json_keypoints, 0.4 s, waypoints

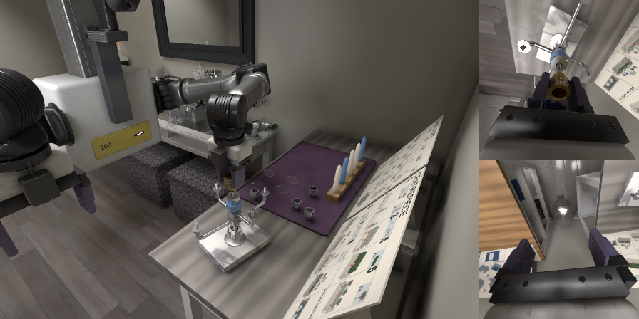R 500 -340 332, 0 0 -100, 0 100 0, 94. L 541 18 235, 0 1 -100, 100 1 0, 33. Base. Camera 905 -400 593, -55 68 -48, 79 62 -2
{"right": {"points": [500.1, -340.2, 452.0, 499.9, -397.2, 332.0, 500.0, -283.2, 332.0]}, "left": {"points": [540.6, 17.0, 355.0, 567.4, 18.0, 235.1, 514.3, 17.4, 235.0]}, "base": [0.0, 0.0, 0.000]}

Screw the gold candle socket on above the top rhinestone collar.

{"right": {"points": [500.2, -340.0, 451.9, 500.0, -396.9, 331.9, 500.0, -282.9, 331.9]}, "left": {"points": [539.3, 15.1, 353.2, 549.0, 14.5, 233.2, 528.8, 14.4, 233.3]}}
